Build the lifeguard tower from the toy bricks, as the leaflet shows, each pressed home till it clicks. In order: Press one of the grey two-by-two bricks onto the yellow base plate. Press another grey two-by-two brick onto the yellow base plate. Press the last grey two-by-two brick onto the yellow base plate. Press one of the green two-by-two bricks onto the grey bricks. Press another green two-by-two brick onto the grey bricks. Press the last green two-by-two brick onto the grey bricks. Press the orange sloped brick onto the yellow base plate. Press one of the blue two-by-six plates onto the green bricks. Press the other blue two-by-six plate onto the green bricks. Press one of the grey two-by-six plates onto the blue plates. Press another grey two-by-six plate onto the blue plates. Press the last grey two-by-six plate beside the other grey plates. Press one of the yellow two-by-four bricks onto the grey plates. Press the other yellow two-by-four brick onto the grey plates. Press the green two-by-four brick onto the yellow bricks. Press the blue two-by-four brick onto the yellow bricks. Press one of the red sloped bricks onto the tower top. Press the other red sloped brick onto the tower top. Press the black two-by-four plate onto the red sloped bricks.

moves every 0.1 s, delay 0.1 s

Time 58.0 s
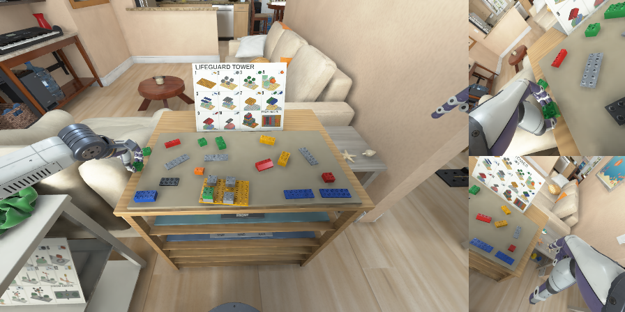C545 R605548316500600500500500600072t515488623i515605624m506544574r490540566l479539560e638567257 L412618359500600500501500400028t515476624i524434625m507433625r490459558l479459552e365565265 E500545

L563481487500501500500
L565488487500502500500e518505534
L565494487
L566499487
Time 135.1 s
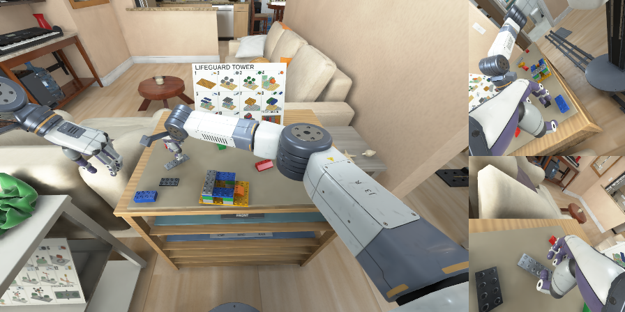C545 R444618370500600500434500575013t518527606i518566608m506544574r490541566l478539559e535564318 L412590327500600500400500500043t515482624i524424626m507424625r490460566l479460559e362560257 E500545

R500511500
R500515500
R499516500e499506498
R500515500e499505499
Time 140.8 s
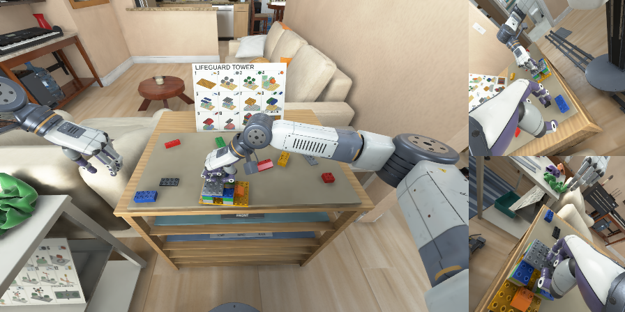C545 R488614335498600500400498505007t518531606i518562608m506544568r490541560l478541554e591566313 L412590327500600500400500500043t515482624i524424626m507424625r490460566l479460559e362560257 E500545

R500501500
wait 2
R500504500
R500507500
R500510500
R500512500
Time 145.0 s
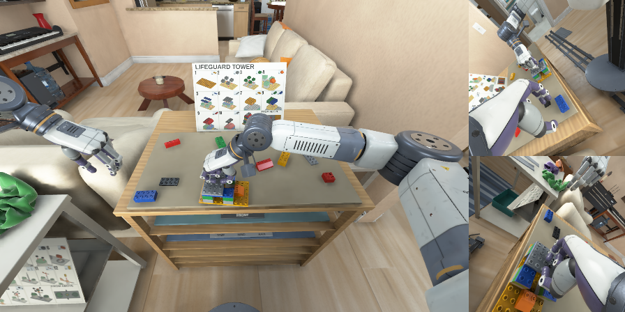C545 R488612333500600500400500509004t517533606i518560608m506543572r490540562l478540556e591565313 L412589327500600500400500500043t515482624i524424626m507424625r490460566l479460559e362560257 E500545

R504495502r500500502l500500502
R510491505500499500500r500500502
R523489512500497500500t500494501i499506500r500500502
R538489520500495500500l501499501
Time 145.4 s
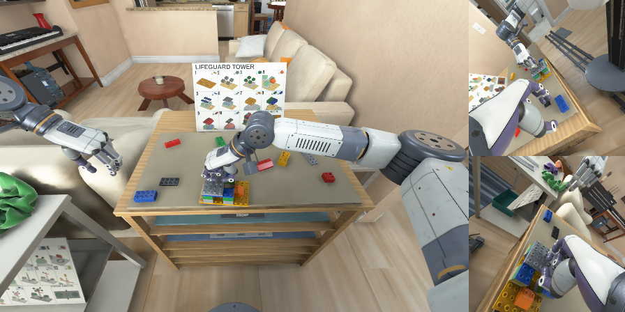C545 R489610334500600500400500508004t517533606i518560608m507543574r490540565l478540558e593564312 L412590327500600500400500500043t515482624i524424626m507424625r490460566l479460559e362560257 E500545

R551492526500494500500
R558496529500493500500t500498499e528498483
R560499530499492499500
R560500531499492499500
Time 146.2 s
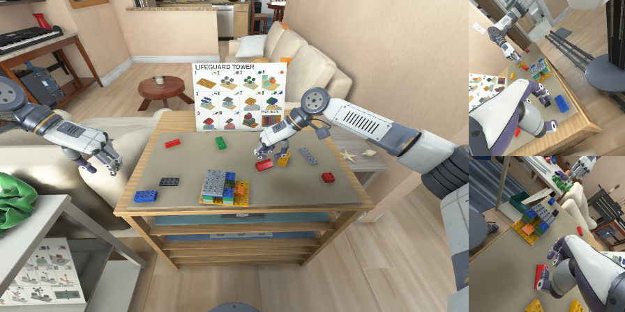C545 R533607357499600500401499489013t518527606i517566608m506543574r490540566l479539559e610565301 L412590327500600500400500500043t515482624i524424626m507424625r490460566l479460559e362560257 E500545

R560514531500492499500e495502503
R559516531500492500500e488503509
R555516529500493499500e483500512
R550514527500494499500
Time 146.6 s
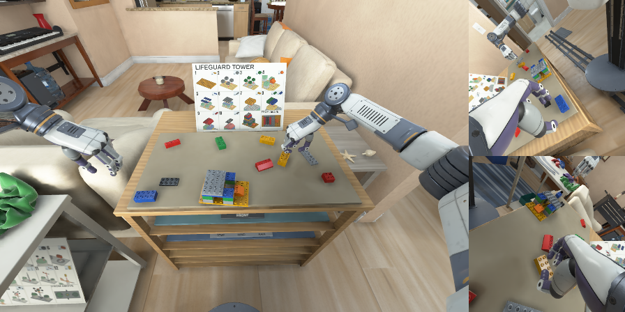C545 R558613369499600500402499479013t518527606i517566608m506543574r490540566l479539559e608566302 L412590327500600500400500500043t515482624i524424626m507424625r490460566l479460559e362560257 E500545

R538510520501495499500
R522506512501497499500
R510502506
R503501502500499499500
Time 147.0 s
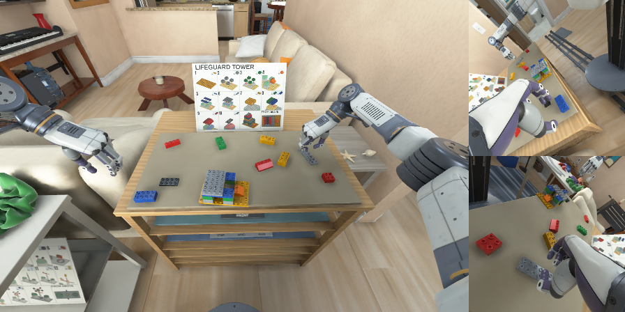C545 R574617377499600500404499472013t517527606i517566608m506543574r490540566l479539559e600566308 L412590327500600500400500500043t515482624i524424626m507424625r490460566l479460559e362560257 E500545

hold
hold
hold
R499505501500500499500
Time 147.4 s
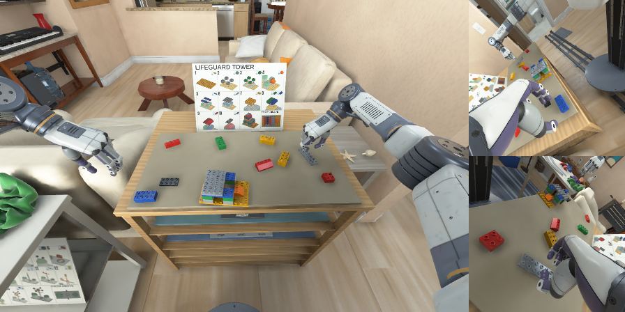C545 R575618378499600500404499471013t517527606i517566608m506543574r490540566l479539559e599565309 L412590327500600500400500500043t515482624i524424626m507424625r490460566l479460559e362560257 E500545

R499510501
R499515501
R499516501
R500515500
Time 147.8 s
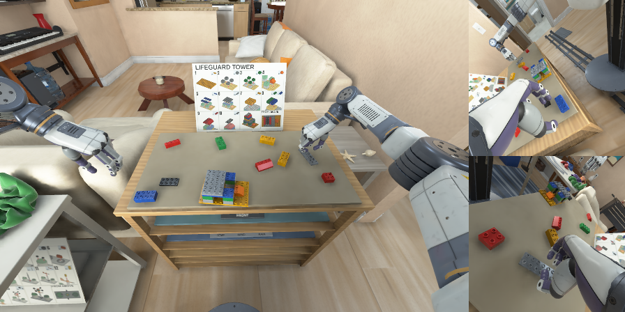C545 R575621378500600500404500471013t517527606i517566608m506543574r490540566l479539559e598567309 L412590327500600500400500500043t515482624i524424626m507424625r490460566l479460559e362560257 E500545

R500512500
R500509500
R500506500
hold
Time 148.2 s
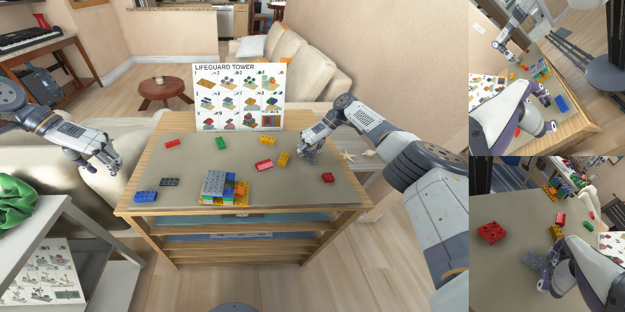C545 R575626378500600500404500471013t518527606i517566608m506543574r490540566l479539559e596569310 L412590327500600500400500500043t515482624i524424626m507424625r490460566l479460559e362560257 E500545

hold
Rt500505500i501495500
hold
Ri500495500
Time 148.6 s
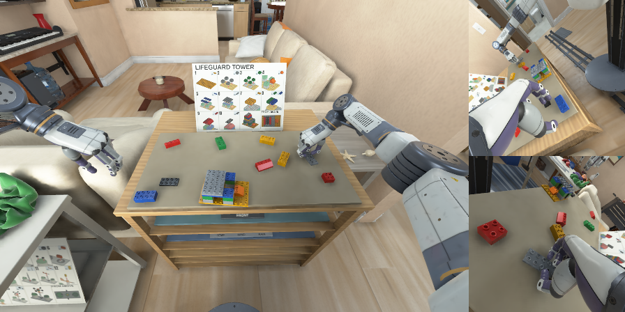C545 R575627378500600500404500471010t517529606i518564608m506543574r490540566l479539559e596570310 L412590327500600500400500500043t515482624i524424626m507424625r490460566l479460559e362560257 E500545

Ri500495500
Rt500499499i500498499
Rt500500499i500497498m500500497r500500497l500500498
Rt501502499i501496498
Rt500503499i500497499m500500497l500500497
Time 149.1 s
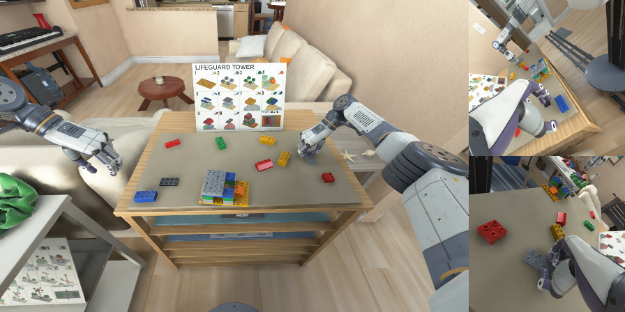C545 R575627378500600500404500472008t517529606i518562608m507543573r490540565l479539558e596569310 L412590327500600500400500500043t515482624i524424626m507424625r490459566l479460559e362560257 E500545

Rm500500497r500500497
Rl500501498
Rm500501498r500501498
hold
hold
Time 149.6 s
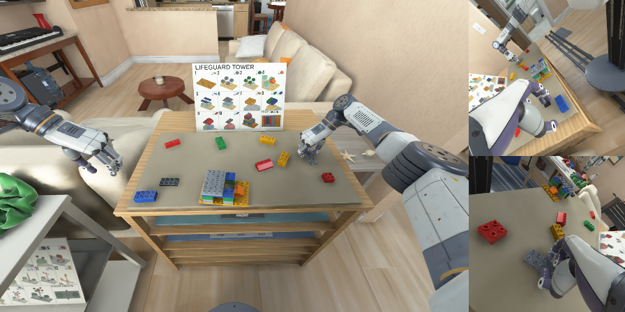C545 R575627378500600500404500471008t517530607i518562608m507544569r490541561l478540555e596569310 L412590327500600500400500500043t515482624i524424626m507424625r490460566l479460559e362560257 E500545

R500499500
R499498500
R497494499500501500500
R493490496
R482478490500503500500e522492489
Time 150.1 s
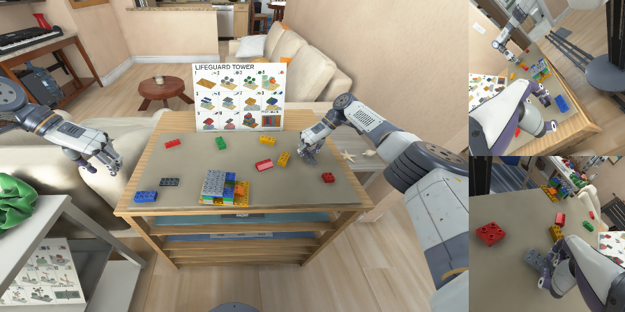C545 R574625378500600500404500472008t517531606i518562609m507544569r490541561l478540555e597569309 L412590327500600500400500500043t515482624i524424626m507424625r490460566l479460559e362560257 E500545

R469467483500504500500e528489484
R458463476500505500500e528488482
R450467472500506500500
R446479470500507500500
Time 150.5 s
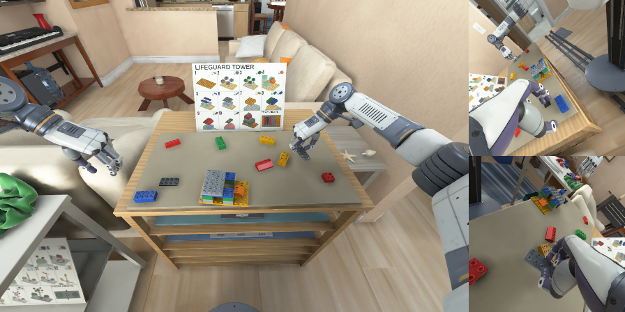C545 R560613371501600501403501478007t518531606i518562609m507544569r490541561l478540555e606565304 L412590327500600500400500500043t515482624i524424626m507424625r490460566l479460559e362560257 E500545

R445490469500508501500
R446498470500507501500e504500497
R446500470499507501500i501496498m500500499r499501499l500500499
R445500470499507501500
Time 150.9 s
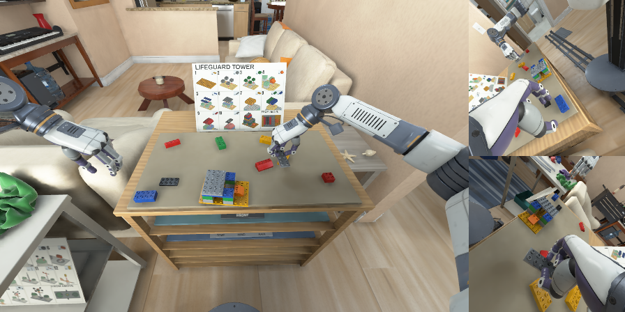C545 R538609358501600501401502488007t518531606i518562609m507544569r490541561l478540555e611564300 L412590327500600500400500500043t515482624i524424626m507424625r490460566l479460559e362560257 E500545

R444500470500507501500
R445500470500507500500
R447500470500507500500e485495512
R449500471500507501500
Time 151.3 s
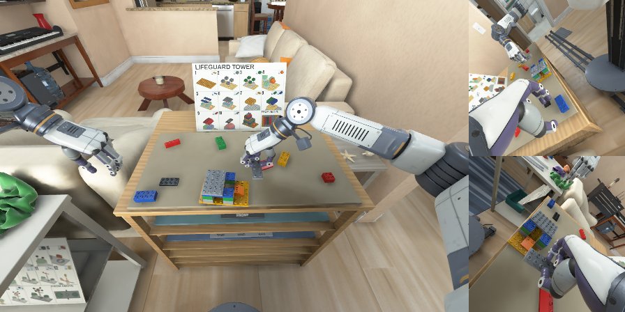C545 R515609345502600500400502498008t518531606i518562609m507544568r490542560l478540554e607565303 L412590327500600500400500500043t515482624i524424626m507424625r490460566l479460559e362560257 E500545

R454500474500506501500
R465501481500504500500
R478502488500503500500
R489506494
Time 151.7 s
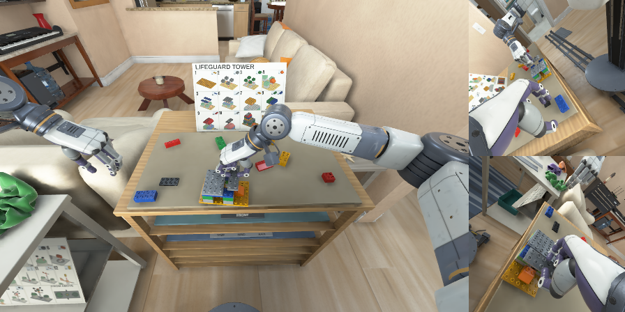C545 R499609336502600500400502505008t518531606i518562609m507544568r490542560l478540554e599563309 L412590327500600500400500500043t515482624i524424626m507424625r490460566l479460559e362560257 E500545

R497509498
R500508499
R500506500
hold
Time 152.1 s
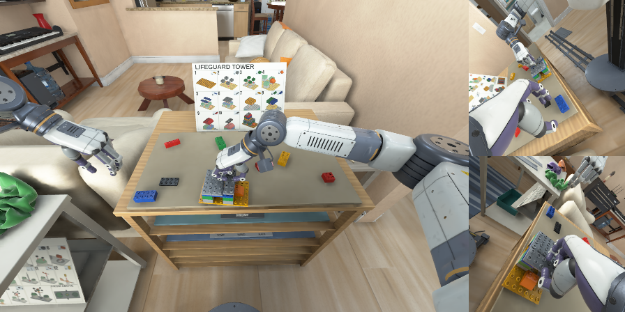C545 R497612335501600500400501506008t518531606i518562609m507544568r490542560l478540554e598564309 L412589327500600500400500500043t515482624i524424626m507424625r490460566l479460559e362560257 E500545

hold
hold
R500499500501500501500
R499499500502499502500
hold
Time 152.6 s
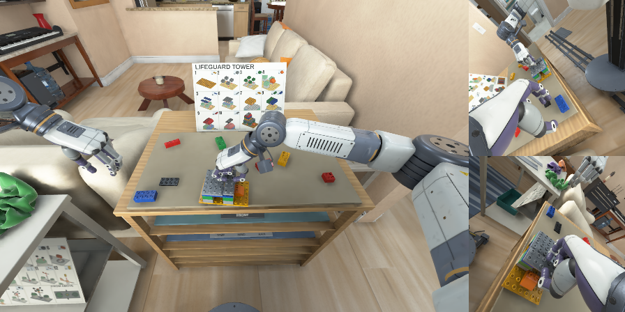C545 R497612335501600500400501506008t518531606i518562609m507544568r490542560l478540554e598565309 L412590327500600500400500500043t515482624i524424626m507424625r490460566l479460559e362560257 E500545

R499501499
hold
R499502500
R500502500
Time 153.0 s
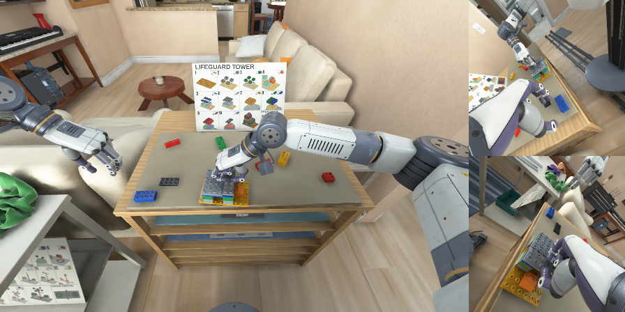C545 R496612335499600501400499505008t518531606i518562609m507544568r490542560l478540554e598565309 L412590327500600500400500500043t515482624i524424626m507424625r490460566l479460559e362560257 E500545

R500503500
hold
hold
R500504500
R500507500
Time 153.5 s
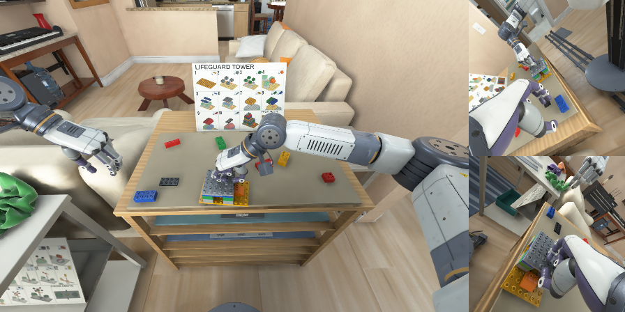C545 R496613335499600501400499505008t518531606i518562608m507544568r490542560l478540554e598566309 L412590327500600500400500500043t515482624i524424626m507424625r490460566l479460559e362560257 E500545

R500509500
R500511500
hold
R500508500
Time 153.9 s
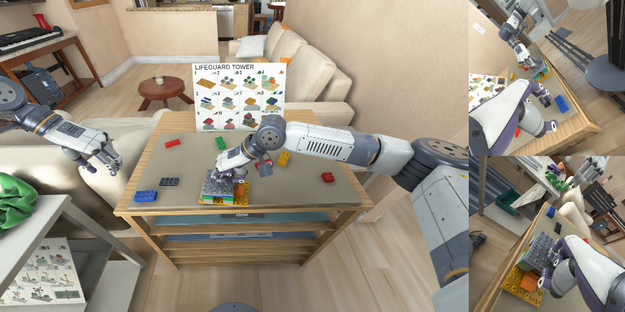C545 R496614335499600502400499505008t518531606i518563607m507544568r490542560l478540554e598567309 L412589328500600500400500500043t515482624i524424626m507424625r490460566l479460559e362560258 E500545

R500504500
R500501500i500496500e499496501
R500500500t500501500i500499500
Rt500499500i500501500
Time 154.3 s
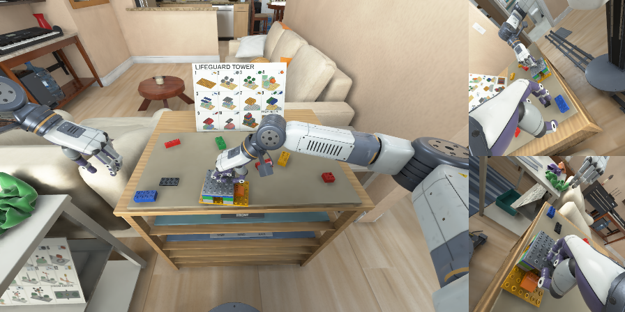C545 R496614335499600501400499505008t518531606i518562608m507544568r490542560l478540554e598566309 L412590327500600500400500500043t515482624i524424626m507424625r490460566l479460559e362560257 E500545

Rt500498500
Ri500502500
Rt500499500i500501500
Ri500501500
R500497500
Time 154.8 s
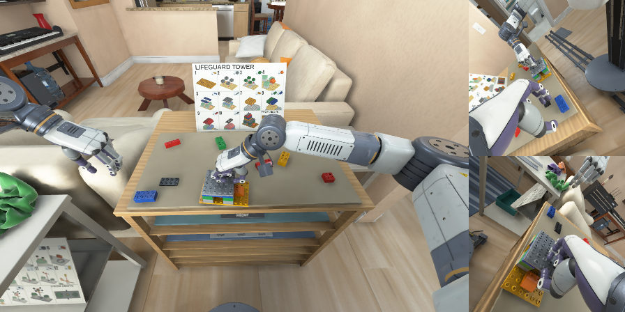C545 R496614335499600501400499505010t518529606i518564607m507544568r490542560l478540554e598566309 L412590327500600500400500500043t515482624i524424626m507424625r490459566l479460559e362560257 E500545

R500494500t500504500i500497500m500499507r500499506l501499505
R499494497499502500500t500502499i500498499m500499506r500499505l501499504
R499498495499503500500t500503499m500500502r500499502l501500502
R499501495t500499500i500500501m500501502r500500502l500500502
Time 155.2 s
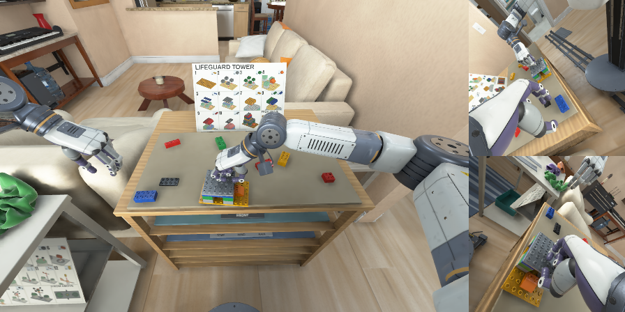C545 R496612334499600501400499507006t518531606i518562607m507543573r490541565l479539558e598565309 L412590327500600500400500500043t515482624i524424626m507424625r490460566l479460559e362560257 E500545

R500503497500501500500t500501500i500498500m500500499r500500499l500500499
R500505498t500501501i500499501m500500502r500500502l500499502
R500507500t500502500i500498500r501500500l501500500
R500509500t500502500i500498500m500500498r500500498l501500499
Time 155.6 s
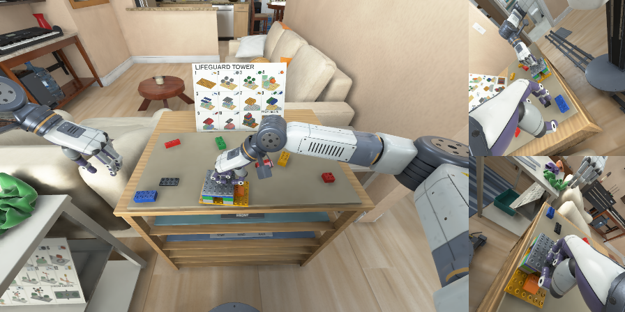C545 R496613333499600501400499508005t518532606i518561607m507543573r490540565l478539559e599565309 L412590327500600500400500500043t515482624i524424626m507424625r490460566l479460559e362560257 E500545

R500512500m500500497l501500497
R500517500r500500497
R501522500m500500497r500500497l500500498
Rm500500497l500501498
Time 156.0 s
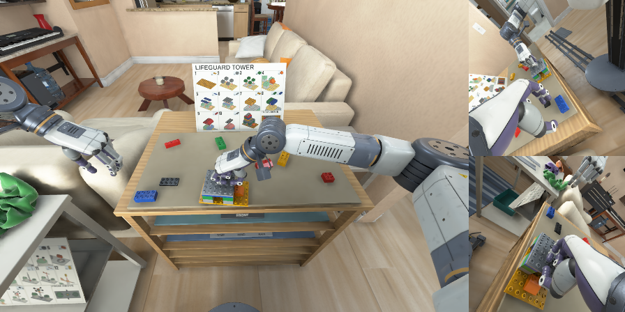C545 R495614333498600501400498508001t517535603i519558605m507543571r490540562l479539556e598566309 L412590328500600500400500500043t515482624i524424626m507424625r490460566l479460559e362560258 E500545

hold
R502513500
R502507500
R502500500
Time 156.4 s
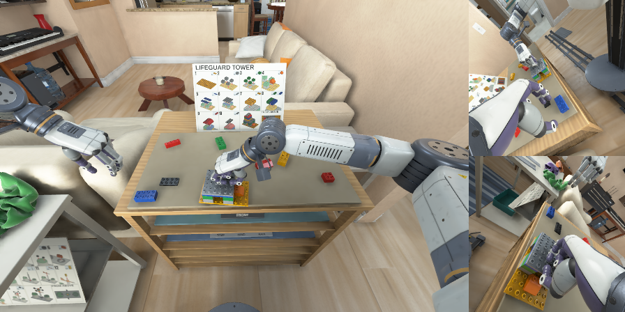C545 R495614333498600501400498508000t517536603i519558604m507543568r490541561l479540555e598567309 L412590328500600500400500500043t515482624i524424626m507424625r490460566l479460559e362560258 E500545

R502494500t500499502r500501499
R502494500
Rt500498501i500502501m499500506r500499505l500499504
hold
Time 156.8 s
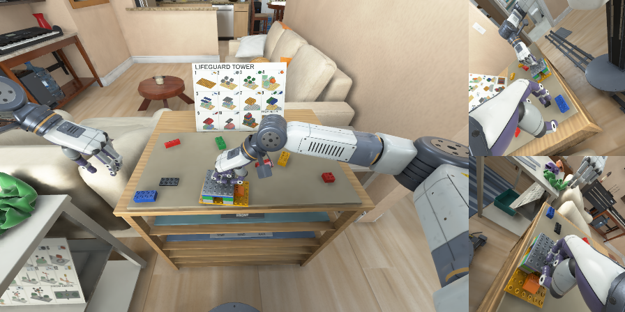C545 R496613333499600500400499508001t517535605i518559607m507543568r490541560l479540555e598566309 L412590327500600500400500500043t515482624i524424626m507424625r490460566l479460559e362560257 E500545

Rr500499505l500499504
hold
R500498500
R500494500m500500501
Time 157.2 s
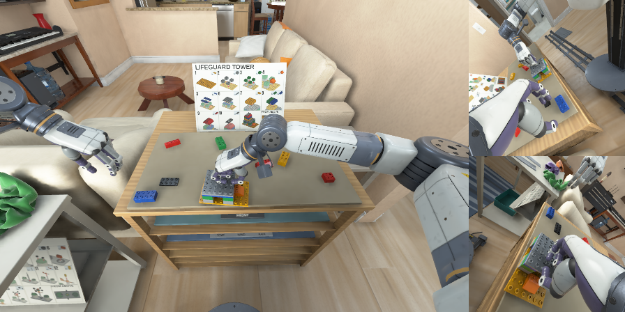C545 R496612333499600500400499508004t517533606i518561608m506543574r490540566l479539559e599565309 L412590327500600500400500500043t515482624i524424626m507424625r490460566l479460559e362560257 E500545

R500487500
R500479499e499486502
R500477500
R500482500
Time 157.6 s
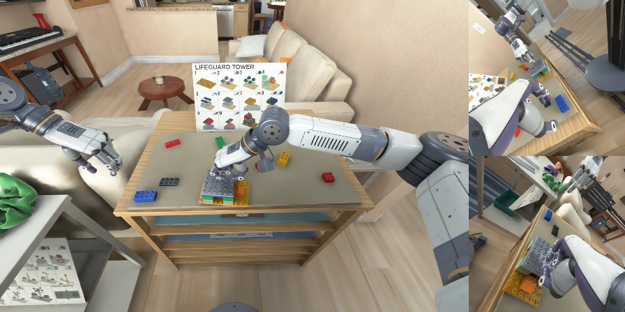C545 R496606333499600501400499508004t517533606i518561608m506543574r490540566l479539559e599563309 L412590327500600500400500500043t515482624i524424626m507424625r490460566l479460559e362560257 E500545

R500491500
hold
hold
hold
R500500500t500499502i499501503
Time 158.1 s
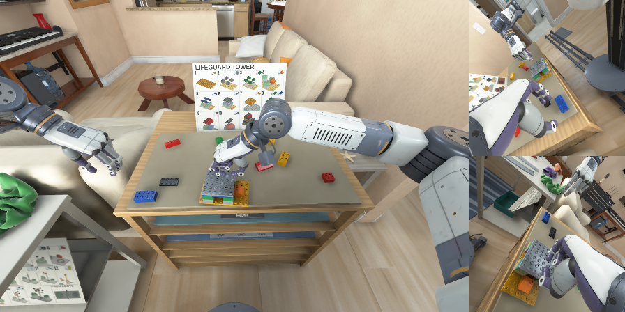C545 R496603333499600500400499508004t517533606i518561608m506543574r490540566l479539559e599560309 L412590327500600500400500500043t515482624i524424626m507424625r490460566l479460559e362560257 E500545

Rt501492509i499510511m500499509
Rt501477517i498525517m499511532
Rt499464516i502537514m498540548
Rt497465509i504531506m500561540
Rt498478502i505516500m500553520
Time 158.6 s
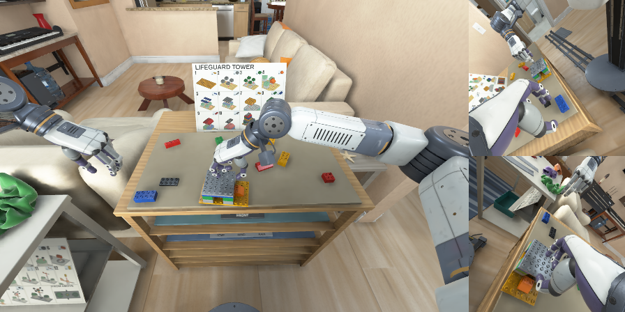C545 R496603333499600500400499508042t518512622i517586625m505552606r490540566l479539559e599560309 L412590327500600500400500500043t515482624i524424626m507424625r490460566l479460559e362560257 E500545

Rt498489498i505507498m502529503
Rm501510499
Rt499497499
R502500501t500511501i501490500m500489500
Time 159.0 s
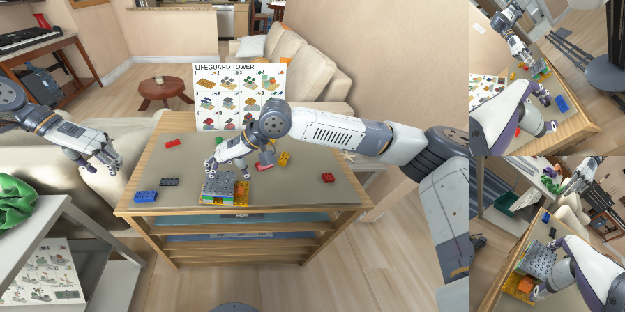C545 R496603333499600500400499508096t515489623i523602625m506605626r490540566l479539559e599560309 L412590327500600500400500500043t515482624i524424626m507424625r490460566l479460559e362560257 E500545

R505500504500501500500t500516501
R514500511500503500500m500488500
R527500520500506500500t500511500i500492499m501488500
R540502529500509500500t500512500i500489500m501488500
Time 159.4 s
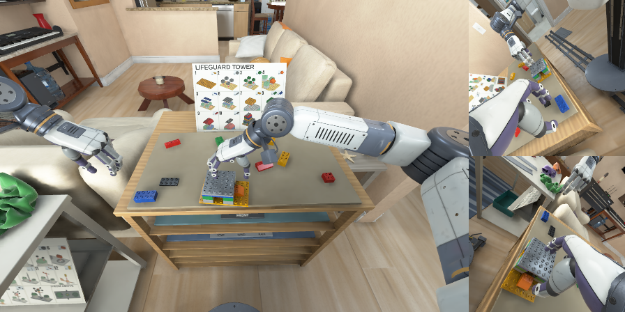C545 R498603335499600500401499510075t515503625i524592626m506594625r490540566l479539559e600560308 L412590327500600500400500500043t515482624i524424626m507424625r490460566l479460559e362560257 E500545

R549504535500511500500t500514500i500488500m500488500
R553507539500511500500t500510500i500488500m500489500e525499481
R554509539500511500500t500503500i500499500m500498500r500500499
R554511540500512499500t500501500i500496500m500496500r500500501
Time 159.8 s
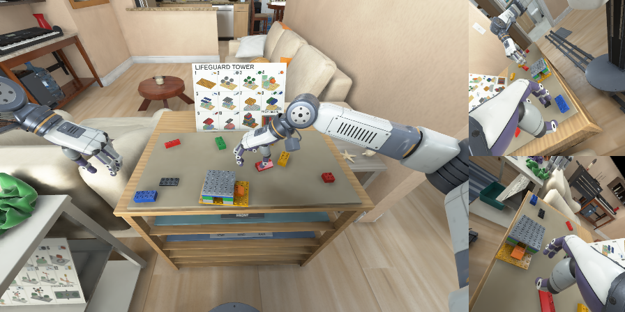C545 R517604348499600500403499524048t515516624i524579625m506580626r490540566l479539559e610561301 L412590327500600500400500500043t515482624i524424626m507424625r490460566l479460559e362560257 E500545

R554512539500512499500t500501500r500501500
R551512537500511500500t500504499m500496499r500501498l500501498
R545511533500509500500t500502500m500499500r499500500l501500500
R534509525500507500500t500501500m500499500r500500501
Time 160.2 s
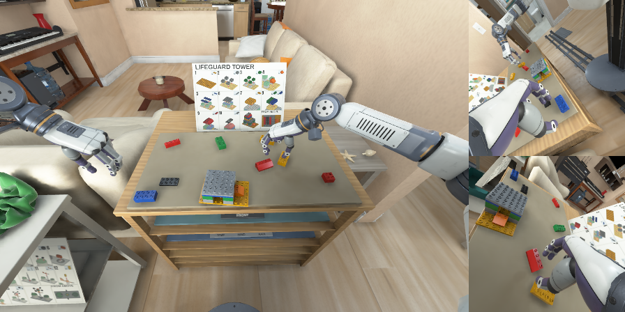C545 R539608364499600500408499540043t515518624i524576626m506576625r490541565l478539559e616563296 L412590327500600500400500500043t515482624i524424626m507424625r490460566l479460559e362560257 E500545

R521504515501505499500t500499500l500500501
R509502507l500500501
hold
R500500500500500500500
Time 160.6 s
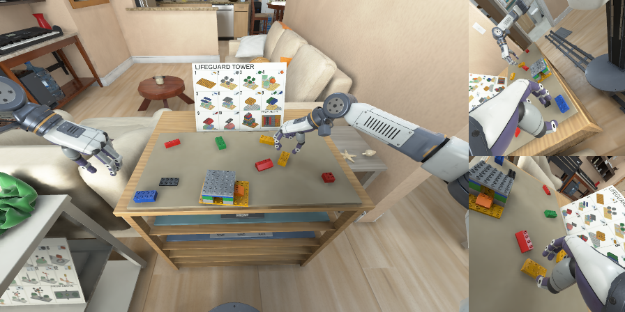C545 R549611372500600501411500546042t515519624i524576626m506575625r490541566l479539559e617564295 L412590327500600500400500500043t515482624i524424626m507424625r490460566l479460559e362560257 E500545

R500500500
hold
R500501500
R499507500e500499500
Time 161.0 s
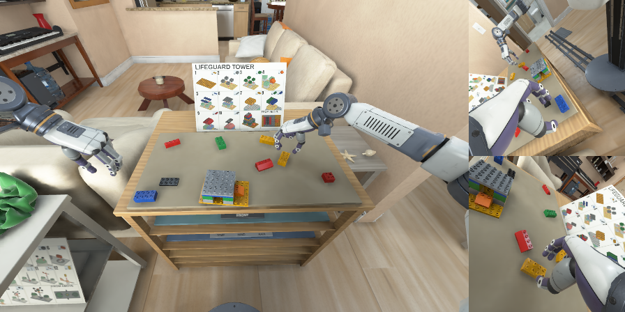C545 R549611372500600501411500546042t515519624i524576626m506575625r490541566l479539560e617564295 L412590327500600500400500500043t515482624i524424626m507424625r490460566l479460559e362560257 E500545

R499513500
R499518501
R500520501499499500500t500504500i500495500m500495500
R500518500
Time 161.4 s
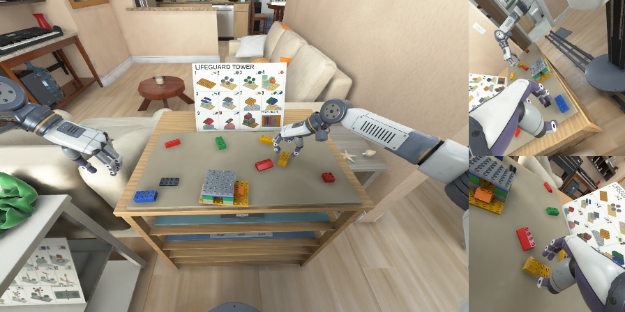C545 R549617372500600500411500546042t515519624i524576626m506575625r490541566l479539560e616565295 L412590327500600500400500500043t515482624i524424626m507424625r490460566l479460559e362560257 E500545

R500514500500500500500t500504500i500495500m500495500
R500509500t500504500i500494500m500495500
R500505500i500495500m500495500
Rt500503500i500494500m500495500
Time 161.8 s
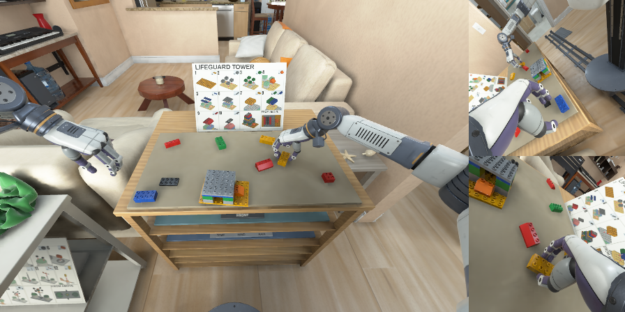C545 R549622372500600500411500546030t515523624i524569626m506569625r490541566l479539560e616568295 L412590327500600500400500500043t515482624i524424626m507424625r490460566l479460559e362560257 E500545

Rt500501500i500499500m500499500
Rt500506499i499497499m500498499r500500498l500500498
Rt500507499r500500497l501500497
Rt500508499i499495499m500496499
Ri500495499r500500497l501501497
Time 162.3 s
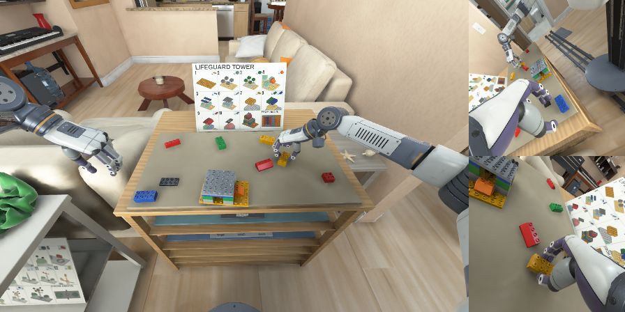C545 R549622372500600500411500546028t515524624i523567626m506568625r490541564l479539558e616568295 L412590327500600500400500500043t515482624i524424626m507424625r490460566l479460559e362560257 E500545

Rm500495499r500500497
Rl500500498
Rr500500497l500500498
R500499500
R500496500
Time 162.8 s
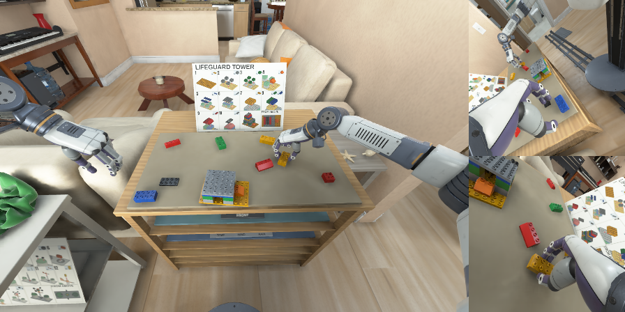C545 R549622372500600500411500546028t515524624i524567626m507567626r491540561l479539555e616568295 L412590327500600500400500500043t515482624i524424626m507424625r490460566l479460559e362560257 E500545

R497489498500502500500t501507498r499501498l500501499
R491479495500505500500
R480471490500510500500
R465467483500517500500
